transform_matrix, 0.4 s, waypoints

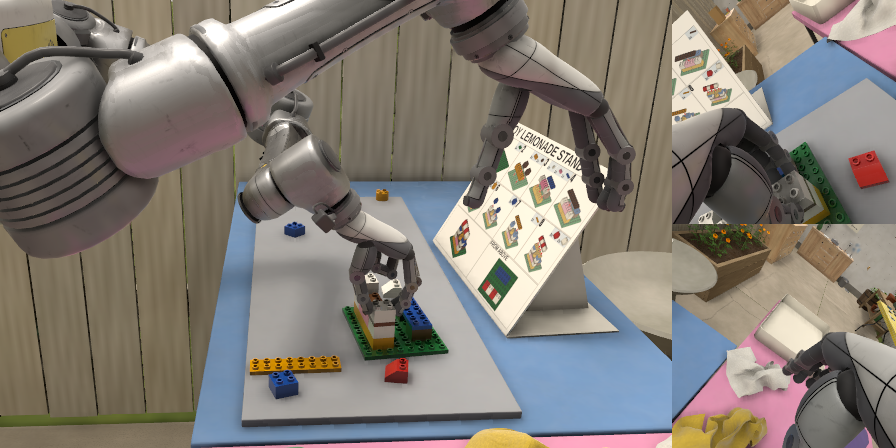R 688 -399 352, 0 0 -100, 100 0 0, 104, tips 9 -10 133, 25 112 135, 7 113 135, -11 113 131. L 601 -88 84, 1 1 -100, -99 -12 -1, 25, tips 15 -30 134, 26 -71 135, 6 -71 135, -11 -46 60. Base. Camera 447 -998 538, 9 94 -34, 100 -8 2
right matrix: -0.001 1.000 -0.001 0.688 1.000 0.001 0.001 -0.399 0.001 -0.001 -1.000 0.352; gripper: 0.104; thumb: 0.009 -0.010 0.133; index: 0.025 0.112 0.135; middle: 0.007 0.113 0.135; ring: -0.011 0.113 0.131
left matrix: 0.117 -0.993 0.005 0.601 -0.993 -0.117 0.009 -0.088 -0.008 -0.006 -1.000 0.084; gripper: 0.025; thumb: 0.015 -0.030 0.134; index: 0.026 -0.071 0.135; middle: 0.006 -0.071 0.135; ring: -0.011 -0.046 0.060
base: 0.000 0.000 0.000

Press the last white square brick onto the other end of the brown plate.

right matrix: -0.001 1.000 -0.002 0.689 1.000 0.001 0.001 -0.400 0.001 -0.002 -1.000 0.351
left matrix: 0.118 -0.993 -0.002 0.601 -0.993 -0.118 0.012 -0.087 -0.012 0.000 -1.000 0.082; gripper: 0.027; thumb: 0.015 -0.028 0.134; index: 0.026 -0.072 0.135; middle: 0.006 -0.072 0.134; ring: -0.011 -0.045 0.061
